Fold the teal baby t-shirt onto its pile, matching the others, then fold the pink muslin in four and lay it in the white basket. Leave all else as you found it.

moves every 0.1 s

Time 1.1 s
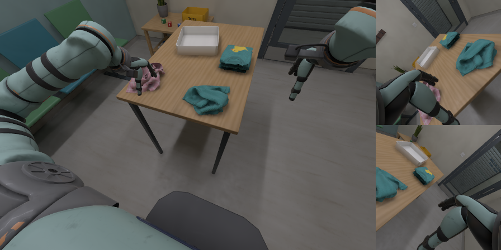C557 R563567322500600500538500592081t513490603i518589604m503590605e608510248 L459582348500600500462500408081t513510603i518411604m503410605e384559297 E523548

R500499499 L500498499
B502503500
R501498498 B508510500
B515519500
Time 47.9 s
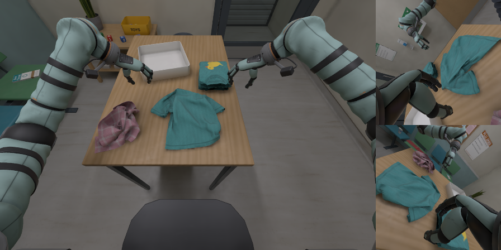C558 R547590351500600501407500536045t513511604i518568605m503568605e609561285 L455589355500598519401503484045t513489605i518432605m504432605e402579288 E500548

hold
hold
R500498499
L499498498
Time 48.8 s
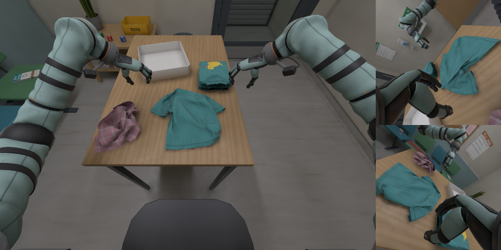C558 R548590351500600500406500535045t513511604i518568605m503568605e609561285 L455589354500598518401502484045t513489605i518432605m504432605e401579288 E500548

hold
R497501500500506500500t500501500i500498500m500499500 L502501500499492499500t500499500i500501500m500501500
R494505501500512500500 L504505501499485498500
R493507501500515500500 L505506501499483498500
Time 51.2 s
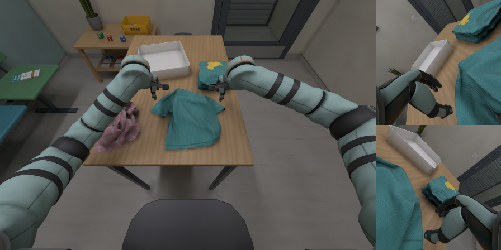C558 R533608357500600500499500600043t513512604i518566605m503567605e596569293 L466608359499600502502502400043t513488605i518433605m504433605e418594287 E500548

R494507501500514500500 L504507501499484499500
R496508500500508500500 L504507500500490500500
R498509499 L502509499
R499509499 L501509499500500500500
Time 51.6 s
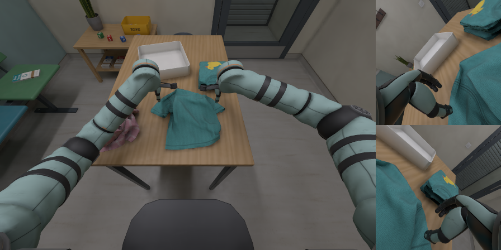C558 R531612358500600500515500599043t513512604i518566605m503567605e592572294 L468612359500600500520500402043t513488605i518433605m504433605e423596287 E500548

R499509499 L500510498
R499510499 L500510498
R499510499 L500509499
R499509499 L500509499
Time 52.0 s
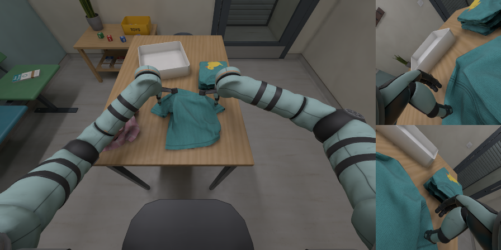C558 R531618358500600500515500599043t513512604i518566605m503567605e591574293 L468618359500600500520500402043t513488605i518433605m504433605e422597285 E500548

R500508499 L500508499
R500508499 L500508499
R500507499 L500507499
R500504499 L500504499
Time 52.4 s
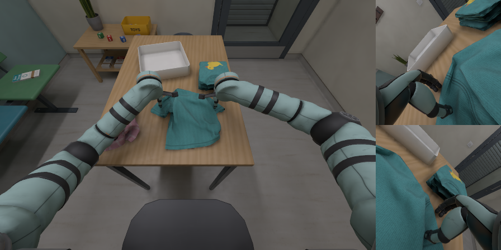C558 R531622358500600500514500599043t512512604i518566605m503567605e590576293 L468622359500600500520500402043t513488605i518433605m504433605e422598284 E500548

R500501498
hold
hold
Rt500502500i500497500m500497500 Lt500497500i500503500m500503500
Rt500504500i500495500m500495500 Lt500495500i500505500m500505500
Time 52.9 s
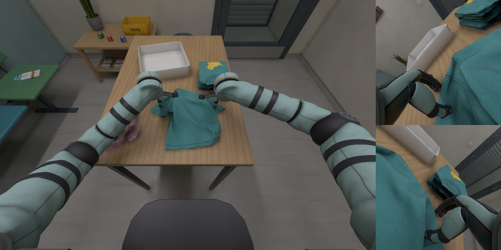C558 R531622358500600500514500599042t512513604i518566605m503567605e590576293 L468622360500600500520500402043t513488605i518433605m504433605e422598285 E500548

Rm500495500 Li500505500m500505500
Rt500504500i500496500m500495500 Lt500495500i500505500m500505500
Rt500504500i500496500m500495500 Lt500495500i500505500m500505500
Ri500496500m500495500 Li500505500m500505500
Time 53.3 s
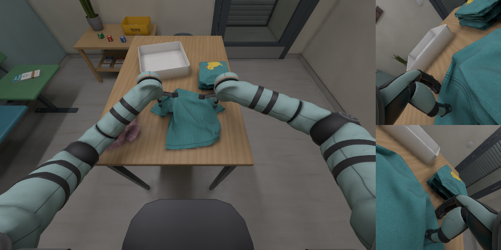C558 R531622358500600500514500599034t512514604i518560605m503560605e590576293 L468622360500600500520500402032t512485605i518440605m504440605e422598285 E500548

Rt501505500i500496500m500495500 Lt500495500i500506500m500505500
Ri500496500m500495500 Lt500495500i500506500m500505500
Rt501505500i500496500m500495500 Lt500494500i500506500m500505500
Rt500505500i500496500m500495500 Lt500494500i500506500m500505500
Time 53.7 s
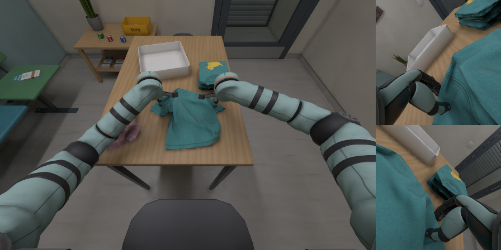C558 R531622358500600500514500599026t512516604i518556605m503554605e590576293 L468622360500600500520500402022t512481605i518447606m504446605e422598285 E500548

Rt500505500i500496500m500494500 Lt500493500i500506500m500505500
Rt500506500i500496500m500494500 Lt501493500i500506500m500506500
Rt501506500i500495500m500494500 Lt501493500i500506500m500506500
Rt501506500i500495500m500494500 Lt501492499i500507499m500506499
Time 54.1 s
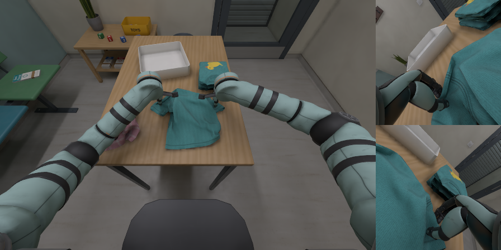C558 R531622358500600500514500599018t512519605i518551605m503547606e590576293 L468622360500600500520500402010t512475605i518454606m504452606e422598285 E500548

Rt501507500i500495500m500494500 Lt500492500i500507499m500506500
Rt501507500i500495500m500494500 Lt500493500i500506499m500505500
Rt501507500i500495500m500494499 Lt500493500i500504499m500505500
Rt500508499i500494499 Lt501490497i499505498m500503498
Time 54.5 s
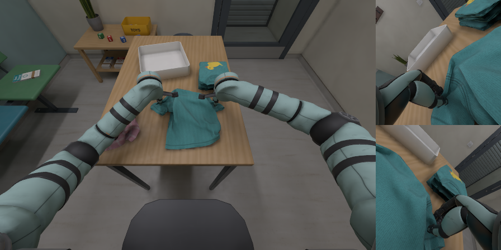C558 R531622358500600500514500599007t512523605i518545606m503540606e590576294 L468622360500600500520500402000t512471606i518458605m504458606e422598285 E500548

Rt500503499i500494499 Lt502475490i498514493m500509495
Ri500495499 Lt505464481i496523488m501513493
Ri500496499 Lt506461477i496526485m502514492
Rt502516496i499493497m501495498
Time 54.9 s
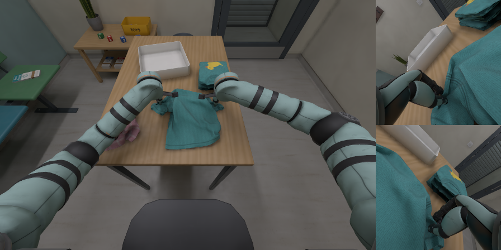C558 R531622358500600500514500599003t512524605i518540605m503539605e590576293 L468622360500600500520500402000t513470606i518459605m503460605e422598285 E500548

Rt503529489i498486493m501491495
Rt505538481i498481488m501488492
Ri498480488m501487491
hold
Rm501487492
Rt505537481i498479488
Ri498479487
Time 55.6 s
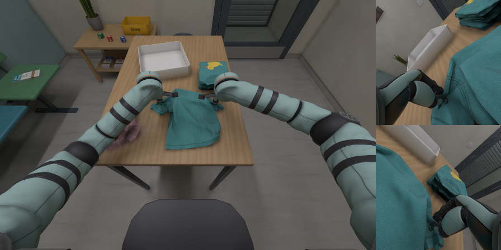C558 R531622358500600500514500599000t512527604i517539604m503539606e590576293 L468622360500600500520500402000t513470605i518459605m503459605e422598285 E500548

hold
Ri497478487
hold
hold
hold
Rt505538480
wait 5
R501496499 L500495498500501500500
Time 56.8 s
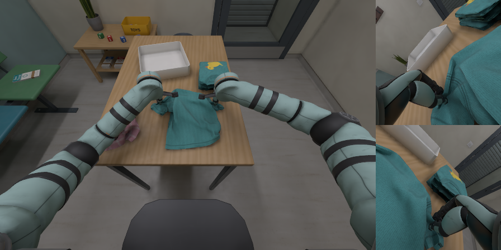C558 R531622358500600500514500599000t512528604i518539604m503539606e590576293 L468622360500600500520500402000t513470605i518459605m503459605e422598285 E500548

R502491498500499499500 L499490498500502500500
R502487498500498500500 L499487498500503500500
R502485497501497500500 L499486496500503500500
R502486497501497500500 L499485496500503500500
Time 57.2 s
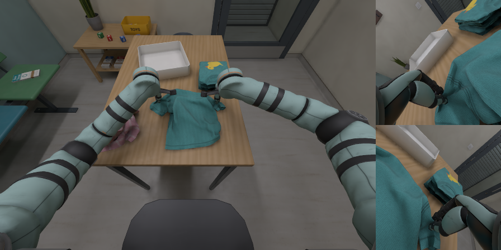C558 R532618357500600500512500599000t513528605i518539605m503539606e592574292 L468618358500600500516500401000t513470605i518459605m503459605e421597285 E500548

R501485496500497500500 L499485496500504500500
R503481492499495500500 L499481492500506500500e492494502
R505477488500492500500 L499477487500509500500
R505474485500491500500 L498474484500510500500
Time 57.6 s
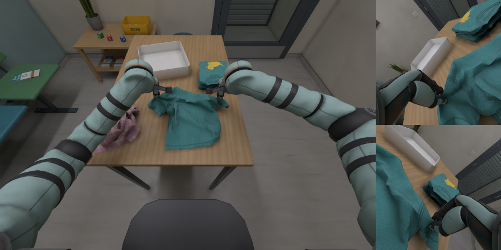C558 R533609353500600501502499600000t512528605i518539604m503539606e597570291 L467608354500600500505500400000t513470605i518459605m503460605e418595285 E500548

R505473484500491500500i496478486 L498473483499511500500
R504473485500491500500 L498473484499511500500
R504474485499491500500 L498474485500510500500
R505474485499491500500 L498474485500510500500
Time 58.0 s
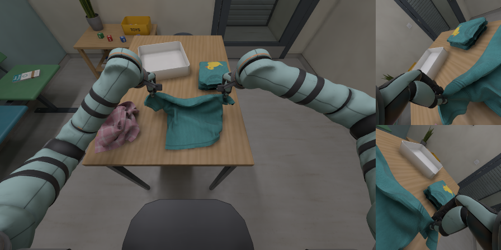C558 R535599348500600501490499600000t512529605i518539604m503539606e603564289 L466599349500600501491501400000t513470605i518459605m503460605e414593286 E500548

R505474485499491500500t505537480 L498474485499511500500
R505474485500491500500 L498474484499511500500
R504474485500491500500 L498473483499510500500
R503473483499493500500 L498473482499508500500
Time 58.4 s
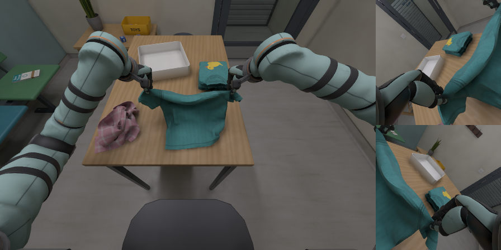C558 R537588342500600501477499597000t512529605i518539604m503539606e609558286 L466588342500600500475500403000t513470605i518459605m503460605e409588287 E500548

R502473480499494500500 L499473480500506500500
R501474478500495500500 L499474479500504500500
R501474478500496500500 L499474479499504500500
R501474479499496500500 L500473479499505500500e489476505
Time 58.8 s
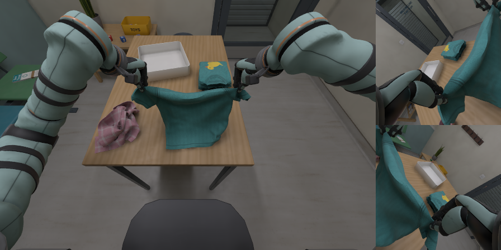C558 R538576332500600501468499595000t512529605i518539604m503539606e613550283 L465576332499600501467500406000t513470605i518459605m503460605e403578290 E500548

R501474479499495500500 L500473479499505500500e490476505
R502473479499495500500 L499473479499504500500e489474504
R502474479499496500500 L499473478499504499500
R501473479500496500500 L500473478499505499500
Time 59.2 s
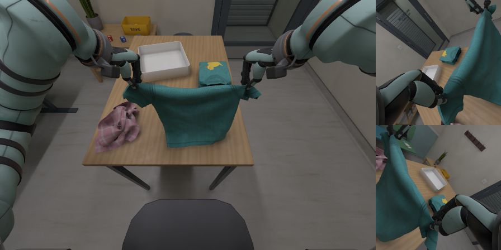C558 R539565323500600501462499592000t512529605i518539604m503539606e616542279 L465565323500600500460500408000t513470605i518459605m503460605e398567291 E500548

R501475479500495500500 L500475480499504500500
R500484487 L499484488500502500500
L500493495
R500499500 L500498499
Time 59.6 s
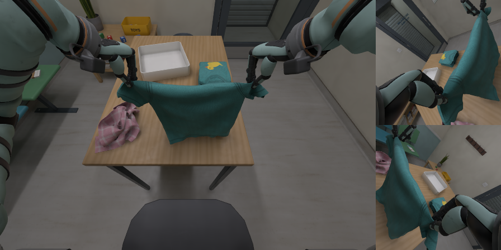C558 R539560319500600501459499591000t512529605i518539604m503539606e617537277 L465559320499600501458500409000t513469605i518459605m503460605e395559291 E500548

hold
hold
hold
L501498498
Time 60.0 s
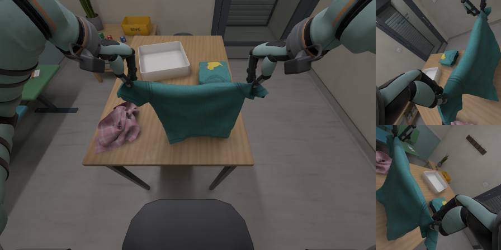C558 R539560319500600500459499591000t512529605i518539604m503539606e617537277 L465559319500600500458500409000t513469605i518458605m503460605e395559291 E500548

hold
hold
hold
L500499499
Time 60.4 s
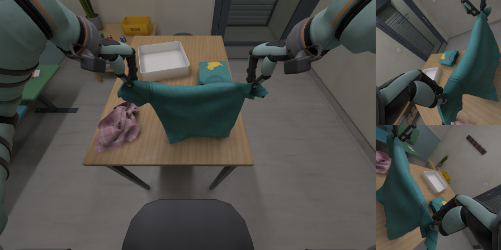C558 R539560319500600500459500591000t512529605i518539604m503539606e617537277 L465559319500600500458500409000t513469605i518458605m503460605e395558291 E500548

hold
hold
hold
hold
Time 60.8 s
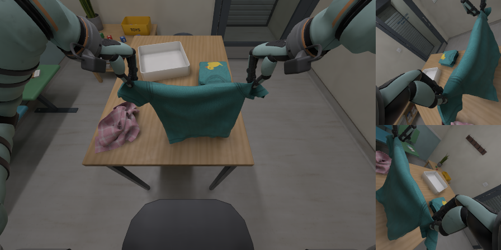C558 R539560319500600500459499591000t512529605i518539604m503539606e617537277 L465560320500600500458500409000t513469605i518458605m503460605e395559291 E500548

hold
hold
hold
R499492494500499499500 L499492494500502500500
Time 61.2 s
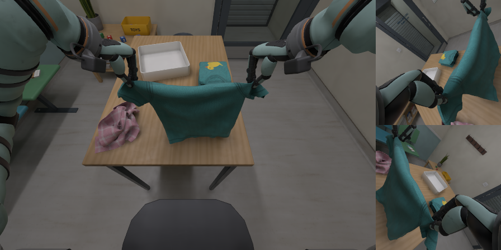C558 R539560319500600500459499591000t512529605i518539604m503539606e617537277 L465560319500600500458500409000t513469605i518458605m503460605e395559291 E500548

R499485489500497499500 L499485489500503500500e498490501
R499482487500497500500 L499482487500503500500e498487501
R499482487500497500500 L498482487500503500500e497486499
R499483487500497500500 L498482488500503500500e496486498
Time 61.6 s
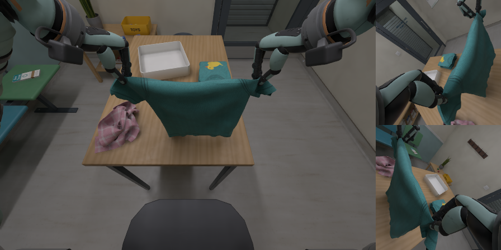C558 R538553314500600501455500589000t512529605i518539604m503539606e618532275 L465553315500600500454500411000t513469605i518458605m503460605e394552291 E500548

R498483487500497500500 L499483488499503500500e497486499
R499483488499497500500 L499484488499503500500e498486499
R499484487499497500500 L499484487500503500500e497487498
R499489482500497500500 L499489482500503500500e497490497
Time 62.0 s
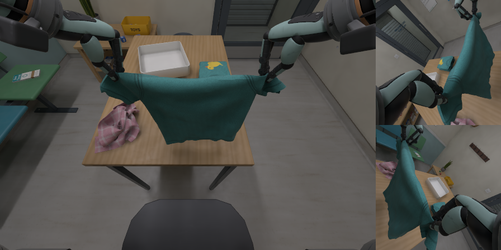C558 R538546308500600500451500587000t512529605i518539605m503539606e618528274 L464546309500600500449500414000t513469605i518458605m503460605e392545290 E500548

R499494477500496500500 L499494476500504500500
R499496474500496500500 L499496474500504500500
R499496474500496500500 L499496474500504500500
R499497475499496500500 L499497475499504500500t505461478
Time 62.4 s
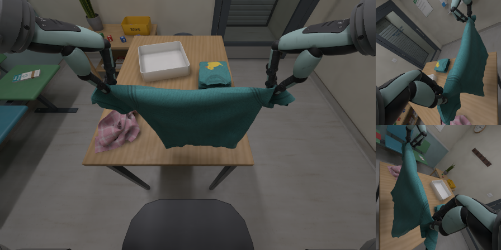C558 R538545298500600501446500584000t513529605i518539605m503539606e620525269 L464545298500600501444500417000t513469605i518458605m503460605e389541287 E500548

R499497477499496500500 L499497477499503500500e496495496
R499498485 L499498485499502500500
hold
hold
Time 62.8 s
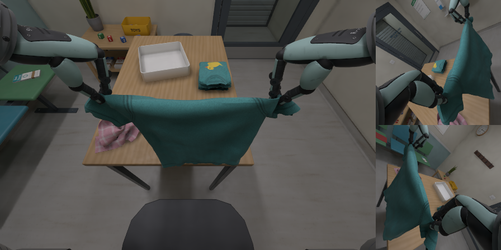C558 R537545293500600500444500583000t513529605i518539605m503539606e621524267 L463545294500600500442500418000t513469605i518458605m503460605e388539286 E500548

hold
hold
hold
hold
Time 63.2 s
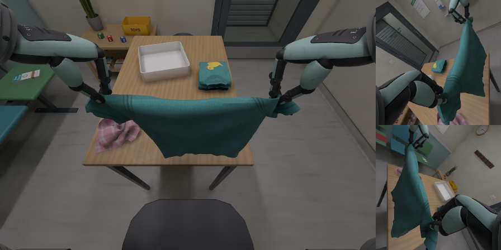C558 R537545293500600500444500583000t513529605i518539605m503539606e621524267 L463545293500600500442499418000t513469605i518458605m503460605e388539286 E500548

hold
hold
hold
hold
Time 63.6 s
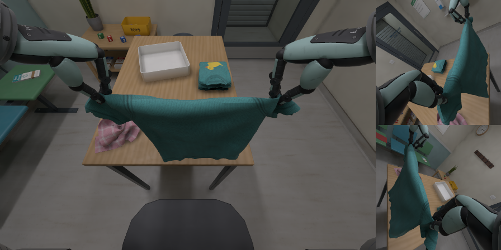C558 R537545293500600500444500583000t513529605i518539605m503539606e621524267 L463545294500600500442499418000t513469605i518458605m503460605e388539286 E500548

hold
hold
hold
hold
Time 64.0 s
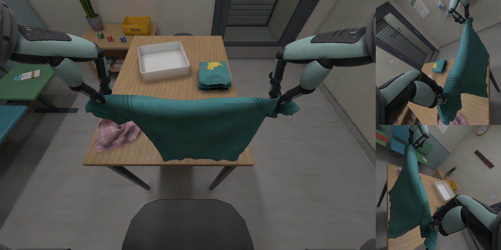C558 R537545293500600500444500583000t513529605i518539605m503539606e621524267 L463545294500600500442499418000t513469605i518458605m503460605e388539286 E500548

hold
hold
hold
hold
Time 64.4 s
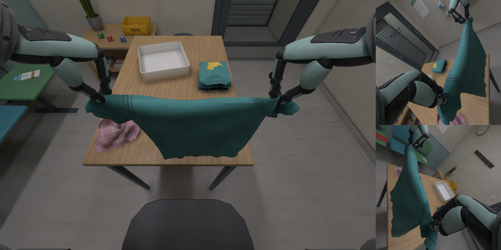C558 R537545293500600500444500583000t513529605i518539605m503539606e621524267 L463545294500600500442499418000t513469605i518458605m503460605e388539286 E500548

hold
hold
hold
hold
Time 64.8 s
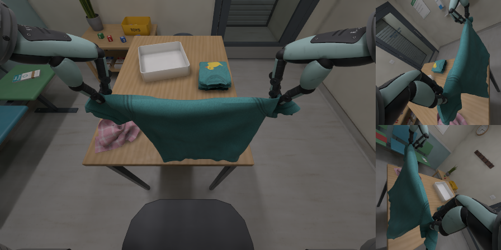C558 R537545293500600500444500583000t513529605i518539605m503539606e621524267 L463545294500600500442499418000t513469605i518458605m503460605e388539286 E500548

hold
hold
hold
hold
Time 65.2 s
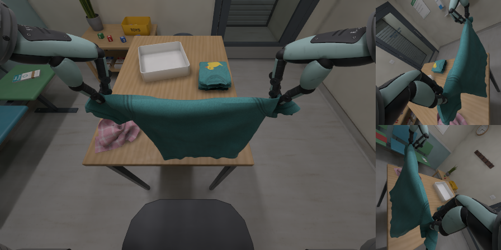C558 R537545293500600500444500583000t513529605i518539605m503539606e621524267 L463545294500600500442499418000t513469605i518458605m503460605e388539286 E500548

hold
hold
Re500507506
Re496516516
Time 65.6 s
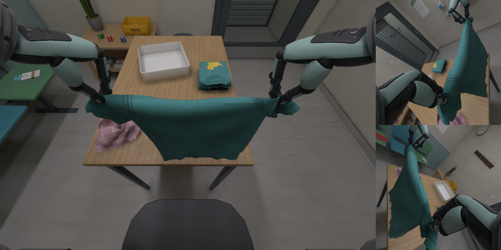C558 R537545293500600500444500583000t513529605i518539605m503539606e621525268 L463545294500600500442499418000t513469605i518458605m503460605e388539286 E500548

Re493524524
Re488528528
Re485529529
R500501500e486525523 L500501499
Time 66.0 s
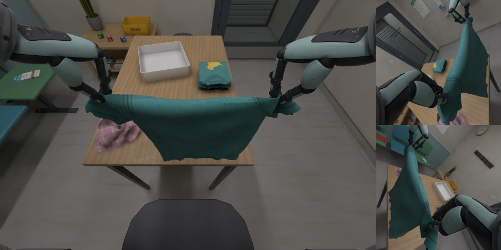C558 R537545293500600500443500582000t513529605i518539605m503539606e616535278 L463545294500600500442499418000t513469605i518458605m503460605e388539286 E500548

R500510501e493524513 L500509501
R501517502e498525506 L501517503
R501519503e494530508 L501519503
R502519503499500499500e473552524 L501517504
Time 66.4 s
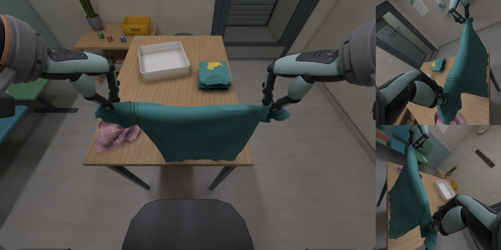C558 R538553294501600500444501583000t513529605i518539605m503539606e613547283 L464552295500600500442499418000t513469605i518458605m503460605e388546286 E500548

R501518508500501500500e467558523 L501517507501499500500
R498518515501503500500 L500519513501497500500
R499518515501504499500 L500519515500497500500
R500519514501504499500e498524494 L500519514500497500500
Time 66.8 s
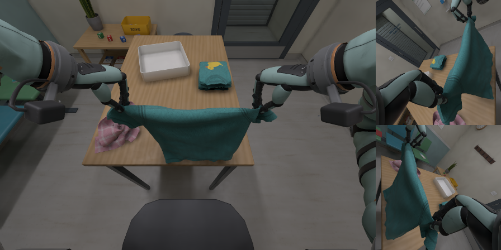C558 R538560300500600500446500584000t512529605i518539605m503539606e604566288 L464560300500600500445500417000t513469605i518458605m503460605e389556286 E500548

R501519515501504500500e499523492 L500519515500496500500
R501519516500503500500e497524493 L500519516501496500500
R500518517500503500500e496522494 L500518516501496500500
R500516517501504500500e495519494 L500516517500496500500
